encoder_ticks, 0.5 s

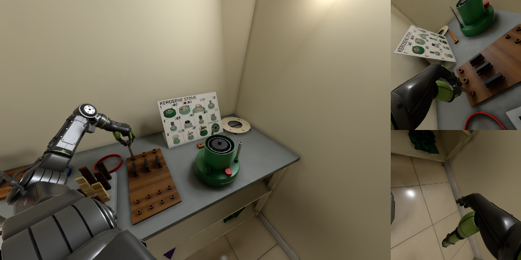R joints -24 13 -1 74 1 -19 0, 224 -324 511, -10 -20 -97, 99 7 -12, 96, tips 15 -12 123, 21 106 124, 4 106 125, -13 107 122, -28 104 102. L joints -16 68 47 71 92 -91 -60, 323 633 990, 0 -1 -100, -87 50 -1, 3, tips 14 -38 125, 25 -55 126, 6 -56 125, -10 -40 62, -21 -39 56. Torso joints 451. Base. Head 34 35. Camera 92 52 1437, 68 46 -57, 56 -83 0
1770,2195,2040,2892,2055,1832,2050,96,15,-12,123,21,106,124,4,106,125,-13,107,122,-28,104,102,1864,2819,2582,2859,3100,1008,1366,3,14,-38,125,25,-55,126,6,-56,125,-10,-40,62,-21,-39,56,451,0,0,2048,2434,2445

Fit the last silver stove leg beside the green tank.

1770,2196,2040,2891,2056,1832,2050,96,15,-12,123,21,106,124,4,106,125,-13,107,122,-28,104,102,1875,2842,2607,2859,3111,976,1386,0,17,-48,122,23,-48,124,6,-52,123,-10,-40,58,-21,-40,53,451,0,0,2048,2434,2445
